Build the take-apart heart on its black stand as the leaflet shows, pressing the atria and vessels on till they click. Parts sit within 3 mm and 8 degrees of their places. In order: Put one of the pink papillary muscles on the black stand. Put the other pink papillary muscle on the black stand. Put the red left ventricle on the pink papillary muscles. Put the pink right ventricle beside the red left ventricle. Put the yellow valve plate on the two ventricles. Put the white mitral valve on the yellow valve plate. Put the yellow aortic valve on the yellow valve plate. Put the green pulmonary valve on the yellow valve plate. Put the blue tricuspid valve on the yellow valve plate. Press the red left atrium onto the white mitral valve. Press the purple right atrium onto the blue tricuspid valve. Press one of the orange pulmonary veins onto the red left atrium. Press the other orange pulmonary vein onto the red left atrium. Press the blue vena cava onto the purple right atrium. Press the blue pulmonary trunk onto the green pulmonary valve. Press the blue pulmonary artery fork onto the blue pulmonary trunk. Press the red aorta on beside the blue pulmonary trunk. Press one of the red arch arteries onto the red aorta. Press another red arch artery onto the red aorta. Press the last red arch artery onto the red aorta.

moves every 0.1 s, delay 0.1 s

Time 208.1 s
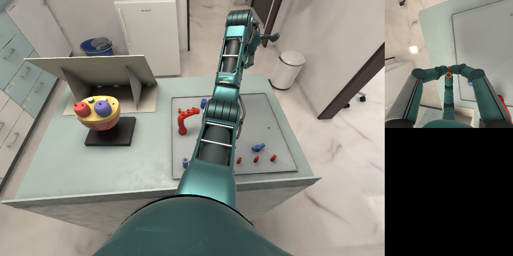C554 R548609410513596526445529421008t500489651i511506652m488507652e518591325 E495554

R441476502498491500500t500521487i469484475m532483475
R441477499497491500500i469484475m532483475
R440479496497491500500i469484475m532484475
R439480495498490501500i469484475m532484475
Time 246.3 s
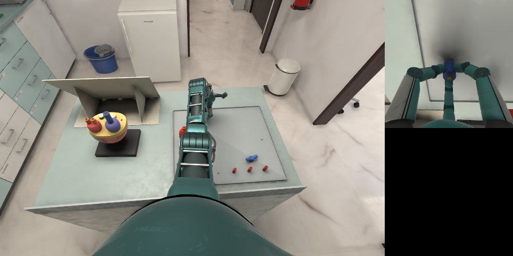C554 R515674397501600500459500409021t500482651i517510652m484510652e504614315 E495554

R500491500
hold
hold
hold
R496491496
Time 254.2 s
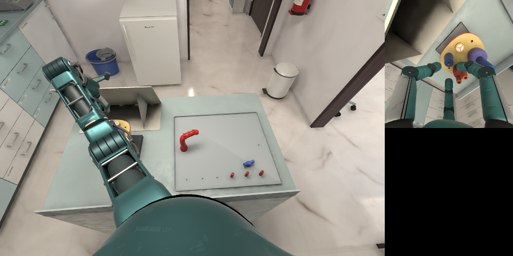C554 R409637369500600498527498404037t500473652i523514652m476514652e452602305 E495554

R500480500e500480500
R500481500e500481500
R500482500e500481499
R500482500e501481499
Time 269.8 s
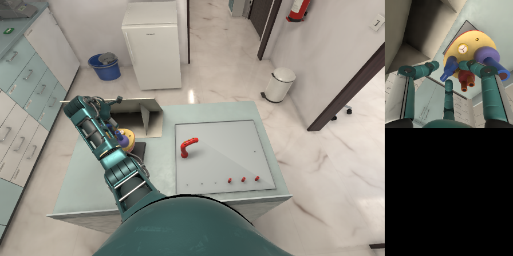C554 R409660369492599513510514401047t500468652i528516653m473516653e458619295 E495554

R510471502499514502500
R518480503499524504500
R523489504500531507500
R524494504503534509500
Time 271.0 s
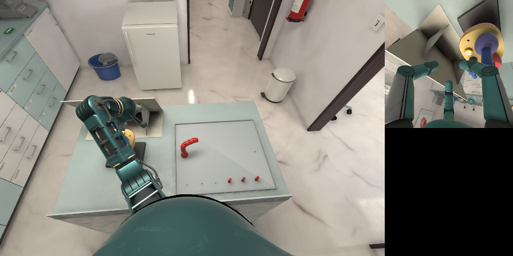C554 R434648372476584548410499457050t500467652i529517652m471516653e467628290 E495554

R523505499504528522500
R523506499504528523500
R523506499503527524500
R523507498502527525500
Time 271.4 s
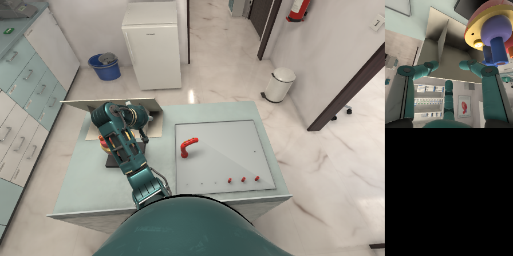C554 R443650372473572564405469495050t500467652i529517652m471516653e473633286 E495554

R523507498501526525500
R524507497500526525500
R524508497498526526500
R524509497497526526500
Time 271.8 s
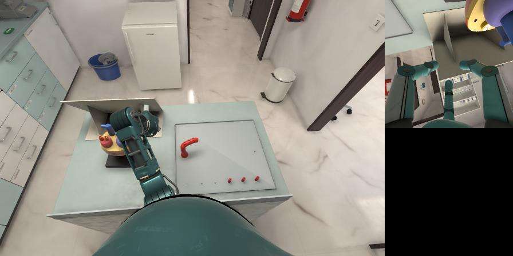C554 R453653371475561575427437528050t500467652i529517652m471516653e480638283 E495554

R523509497496525526500
R523509496495525526500
R523509495494525526500
R523510495493525525500
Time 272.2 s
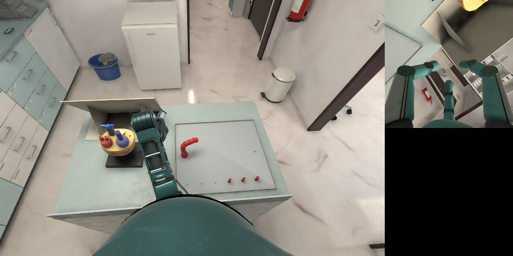C554 R463656370481558579470420552050t500467652i529517652m471516653e487641280 E495554

R523511495492526525500
R523512495490526524500
R522512494489526522500
R521512494487527521500
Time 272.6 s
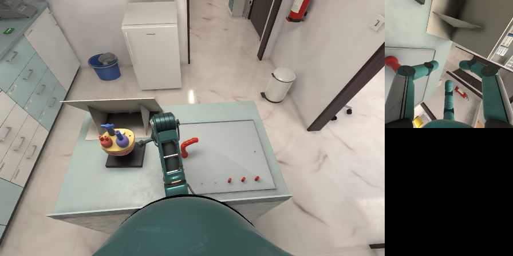C554 R471661368489562578514423563050t500467652i529517652m471516653e493642277 E495554

R519513494485528519500
R519513495484528517500
R518514495482528514500
R517515496481528512500
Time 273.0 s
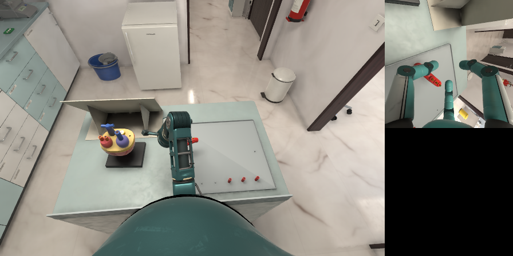C554 R481667365500577564563450560050t500467652i529517652m471516653e497642279 E495554

R515517496479528509500
R514518496477527506500
R512519497475524503500
R509519498474520501500
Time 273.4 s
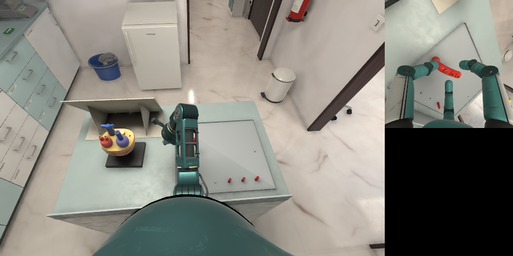C554 R487675362510593534588475541050t500467652i529517652m471516653e499639286 E495554

R506516500475514499500
R503511501478508498500
R501508501481504498500
R500506501484502499500
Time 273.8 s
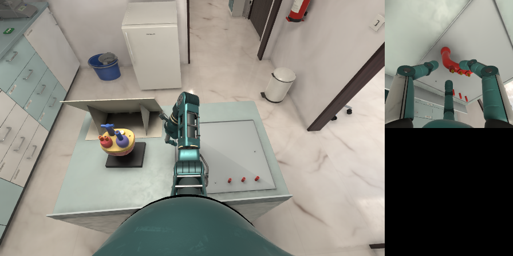C554 R490681361515599498594486531050t500467652i529517652m471516653e499629300 E495554

R500503500491501499500
hold
hold
hold
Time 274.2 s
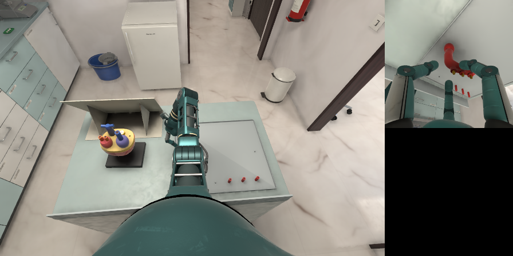C554 R490682361517598487594488531050t500467652i529517652m471516653e499622308 E495554

R500505500
R500511500
R500515500500499500500
R500517500
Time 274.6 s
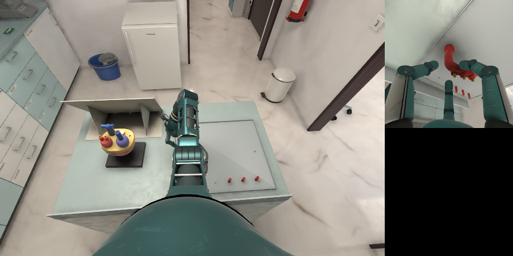C554 R490685361517598487594488531050t500467652i529517652m471516653e499622308 E495554

R500517500
R500517500
R500514500
R500510500
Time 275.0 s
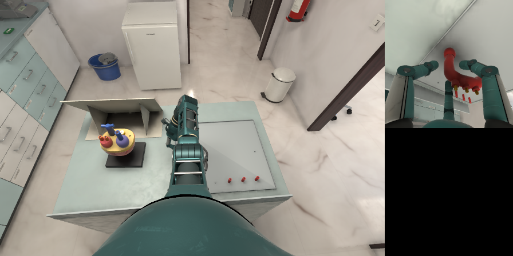C554 R490692361517598487594488532050t500467652i529517652m471516653e499621309 E495554

R500506500
hold
hold
Rt500503500i498499500m503498500
Rt500508500i493496500m508496500
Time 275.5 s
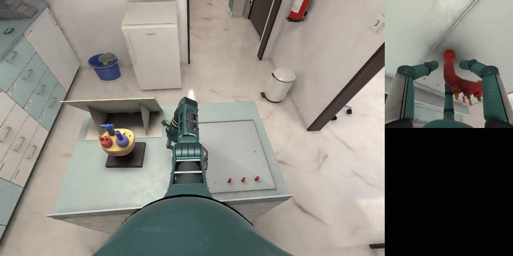C554 R490694361517598487594488532050t500467652i529517652m472516653e499620310 E495554

Rt500512500i490494500m511494500
Rt500512500i489494500m511494500
Rt500512500i489494500m511494500
Rt500506500i494497500m505497500
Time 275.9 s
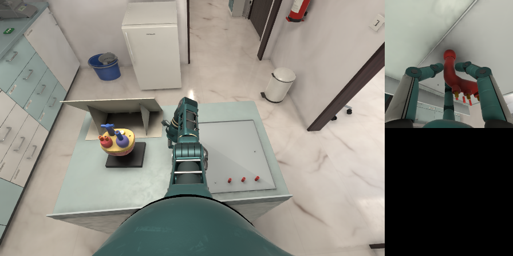C554 R490694361517598487594488532025t500480653i519511653m482510653e499620310 E495554

Rt500506496i490494494m510494494
Rt500516490i478488485m522487484
Rt500524484i469482475m531482474
Ri470482477m530483477
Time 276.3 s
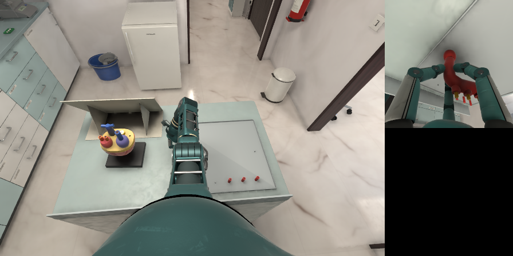C554 R490695361517598487594488532019t500483651i517510652m485509652e499620310 E495554

Rt500523487
Rt500522487
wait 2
R500496500
R500493500
R500490500
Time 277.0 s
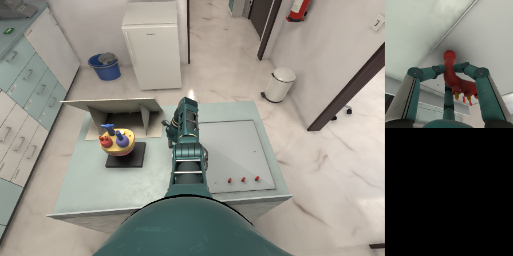C554 R490694361516598487594488532019t500483651i517510652m485509652e499620310 E495554

R500488499
R500487500
R500489500
R500493500
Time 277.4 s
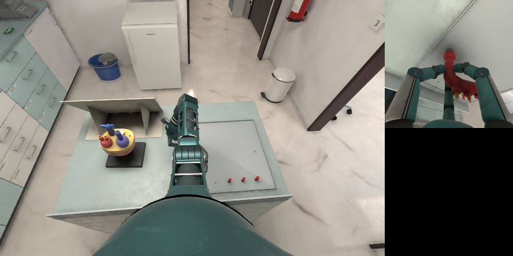C554 R490689361517598487594488532019t500483651i516510652m485509651e499621309 E495554

hold
hold
hold
R496497500503497501500
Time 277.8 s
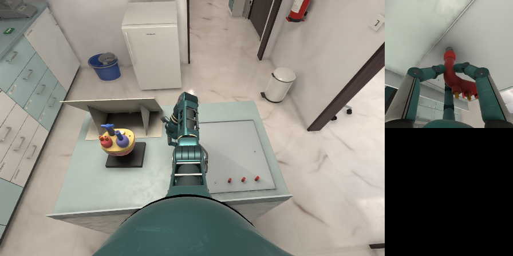C554 R490688361517598487594488532019t500483651i517510652m485509651e499622308 E495554

R491494500506493502500
R489493500510490503500
R488492500513487503500
R487492501517484502500
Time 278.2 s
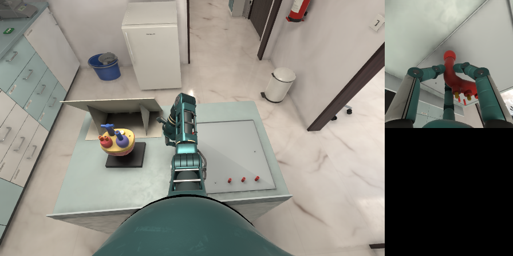C554 R486686361514599499591487540019t500483651i516510652m485509651e498626304 E495554

R487491501520481501500
R487491501522478500500
R485490502523475499500
R485489503522473497500
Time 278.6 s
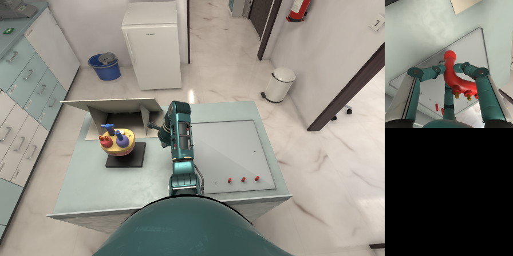C554 R481682363508595532576474559019t500483651i516510652m485509651e496635292 E495554

R485488503521473495500
R485488504520472492500
R485487505518471489500
R484486505515471487500
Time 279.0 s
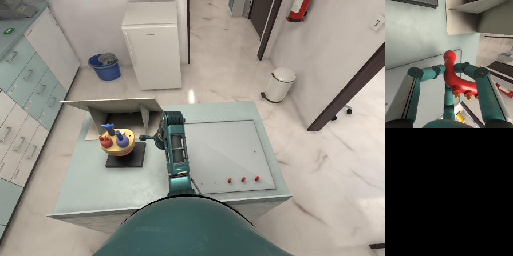C554 R475677365498582557550452572019t500483651i516510652m485508651e495640282 E495554

R484486505513471485500
R484485506512471483500
R484485505511472482500
R483484505510472481500
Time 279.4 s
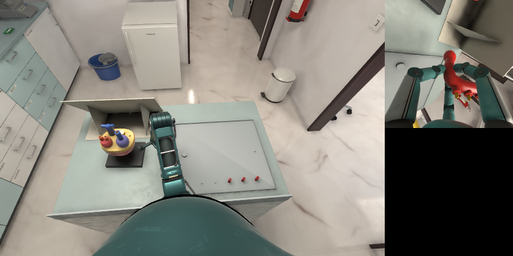C554 R467670368486570570500429571019t500483651i516510652m485508651e492641280 E495554

R483484504509472480500
R483483504508472479500
R482484504507472479500
R481483504506472479500
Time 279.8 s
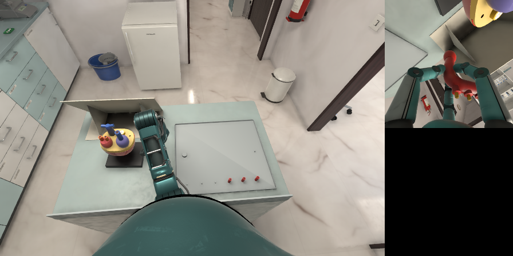C554 R460663370477567571453428552019t500483651i516510652m485508651e487640281 E495554

R480483504505472479500
R478483503503472479500
R476483502501472479500
R474482501498472479500
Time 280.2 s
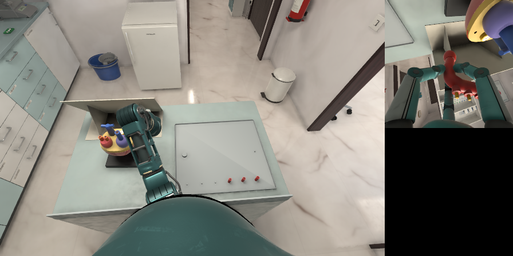C554 R451656371470571563418446521019t500483651i516510652m485508651e481637285 E495554

R471483500495473479500
R466484499491473480500
R463486499487475481500t500522488i470482477m529484479
R461489499484480483500
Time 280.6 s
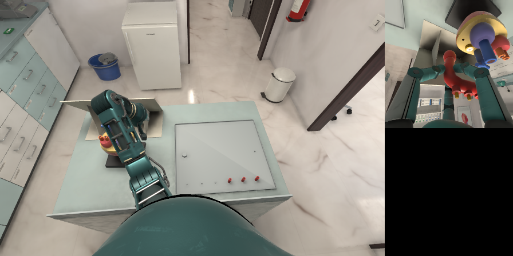C554 R438650370471585544404473489019t500483651i516510652m485508651e471629293 E495554

R461493498482485485500
R470499498483491488500
R480504499486496491500
R489510499492499495500
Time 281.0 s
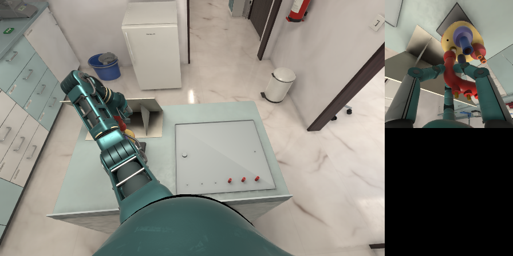C554 R425649369484597517404489475019t500483651i516509652m485508652e457609303 E495554

R493512500
R497509500
hold
hold
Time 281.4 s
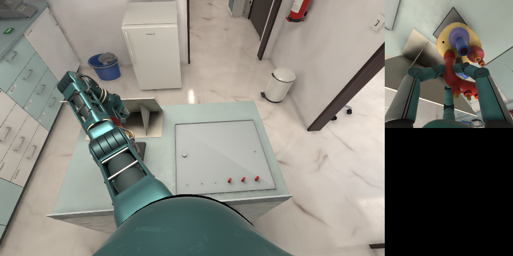C554 R422653369487598512404490475019t500483651i516509652m485508652e453601306 E495554

hold
R501501500
R502503501500501500500
hold
R501502500
